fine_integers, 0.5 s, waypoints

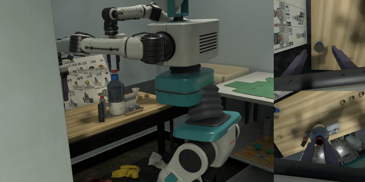R 390 73 251, 0 0 -100, -67 -74 0, 27. L 639 222 112, 0 0 -100, -100 3 0, 83. Base. Camera -576 1148 512, 59 -76 -25, -80 -60 -6
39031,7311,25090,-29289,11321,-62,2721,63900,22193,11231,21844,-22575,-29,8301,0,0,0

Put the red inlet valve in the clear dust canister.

39040,7322,23555,-29287,11328,-52,10,63901,22174,11230,21844,-22573,-32,8301,-21,0,0
